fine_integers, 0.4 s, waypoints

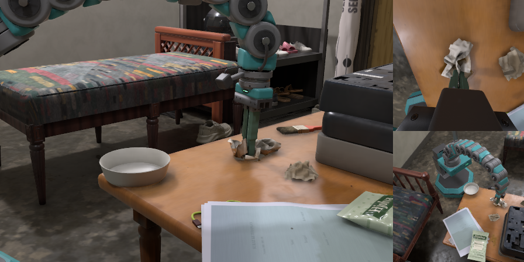R 728 -26 16, -5 -2 -100, 34 -94 0, 3. Camera 460 -928 355, 16 94 -31, 99 -17 1
72808,-2649,1568,30822,5358,-900,272

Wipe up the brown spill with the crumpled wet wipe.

71765,-516,1653,30732,5354,-1412,507
